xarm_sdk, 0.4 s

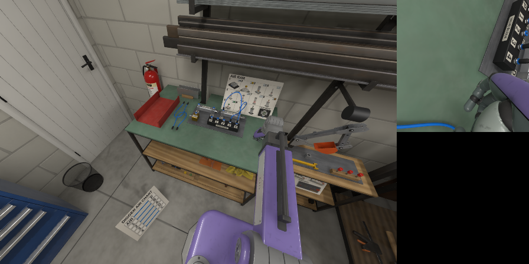R 633 -25 924, 10 -58 -81, 40 76 -50, 9, tips 18 28 104, 17 68 105, 6 36 87, -9 31 78, -19 32 71. Base. Head 20 50. Camera 29 198 1617, 60 22 -77, 34 -94 0
arm.set_servo_cartesian([632.5, -24.7, 924.1, -148.0, 18.4, 163.3])
arm.set_gripper_position(86)
arm.move_thumb(17.7, 27.7, 103.9)
arm.move_index(17.4, 68.2, 105.2)
arm.move_middle(6.3, 35.9, 86.7)
arm.move_ring(-9.1, 31.4, 78.1)
arm.move_little(-18.6, 31.9, 70.6)
base.move(0.0, 0.0, 0.0)
head.move(20.1, 50.0)

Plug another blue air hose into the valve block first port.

arm.set_servo_cartesian([582.5, -93.1, 877.9, -163.6, 3.2, 168.2])
arm.set_gripper_position(84)
arm.move_thumb(16.8, 27.2, 103.7)
arm.move_index(17.1, 68.5, 104.7)
arm.move_middle(6.2, 36.1, 86.5)
arm.move_ring(-8.4, 31.0, 77.4)
arm.move_little(-17.4, 32.7, 70.1)
base.move(0.0, 0.2, 0.0)
